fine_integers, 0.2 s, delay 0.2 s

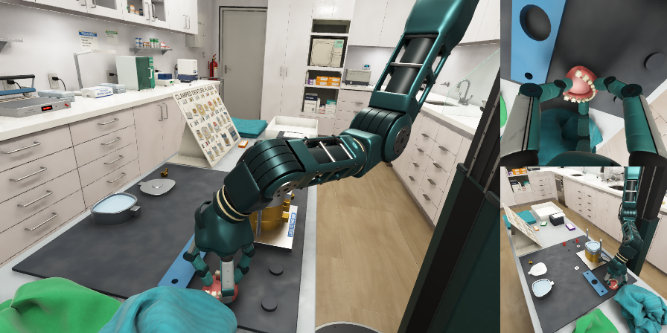R 394 352 915, 0 0 -100, -100 1 0, 37, tips 0 -28 151, 23 13 152, -22 13 152. Base. Camera 253 690 1287, 27 -89 -38, -95 -31 5
39367,35207,91461,22066,-22341,-60,3714,0,-2844,15147,2292,1323,15172,-2226,1285,15159,0,0,0

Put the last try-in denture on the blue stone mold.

41666,30758,96283,22387,-21862,-50,2219,0,198,13579,-1375,-857,12500,1439,-795,12487,2,0,4
